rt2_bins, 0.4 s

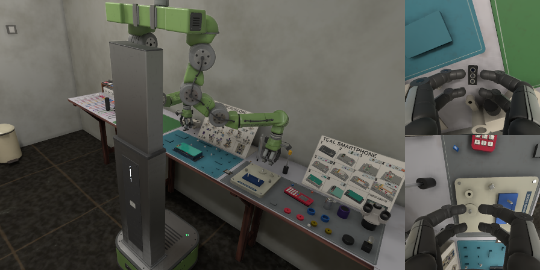R 361 -492 102, 0 0 -100, -100 0 0, 18, tips 19 -17 131, 18 17 131, -18 17 130, -18 -17 131. L 474 227 19, 0 0 -100, 37 93 0, 23, tips 18 19 131, 18 -19 131, -18 -19 131, -18 19 130. Base. Camera -775 -905 807, 71 55 -45, 64 -76 7

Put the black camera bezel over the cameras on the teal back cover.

0 128 128 128 128 128 128 218 128 128 128 128 128 128 128 128 128 128 128 128 128 128 123 128 128 128 207 128 128 128 128 128 128 128 128 128 128 128 128 128 128 128
